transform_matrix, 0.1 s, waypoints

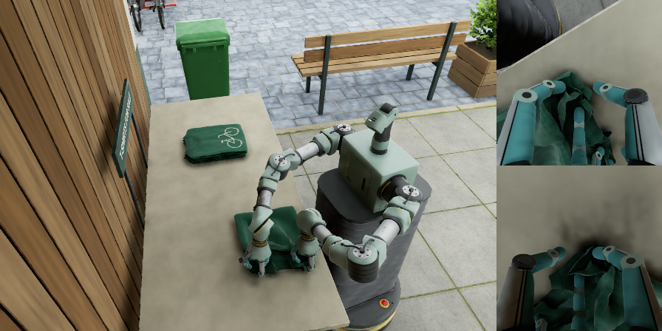R 593 103 833, 10 7 -99, -13 -99 -8, 48, tips 0 -32 147, 28 16 147, -28 16 146. L 400 151 832, 2 9 -100, 15 99 9, 50, tips 0 33 147, 28 -16 146, -28 -16 147. Base. Camera 894 902 2117, -25 -71 -65, -93 36 -4
right matrix: 0.987 -0.127 0.101 0.593 -0.134 -0.988 0.071 0.103 0.091 -0.083 -0.992 0.833; gripper: 0.048; thumb: 0.000 -0.032 0.147; index: 0.028 0.016 0.147; middle: -0.028 0.016 0.146
left matrix: -0.989 0.148 0.016 0.400 0.149 0.985 0.085 0.151 -0.003 0.087 -0.996 0.832; gripper: 0.050; thumb: 0.000 0.033 0.147; index: 0.028 -0.016 0.146; middle: -0.028 -0.016 0.147
base: 0.000 0.000 0.000

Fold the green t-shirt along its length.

right matrix: 0.987 -0.127 0.101 0.596 -0.139 -0.983 0.123 0.123 0.083 -0.135 -0.987 0.838; gripper: 0.061; thumb: 0.000 -0.039 0.147; index: 0.034 0.019 0.147; middle: -0.033 0.019 0.146
left matrix: -0.989 0.147 0.031 0.407 0.150 0.978 0.143 0.170 -0.009 0.146 -0.989 0.837; gripper: 0.062; thumb: 0.000 0.038 0.147; index: 0.033 -0.020 0.146; middle: -0.034 -0.020 0.147
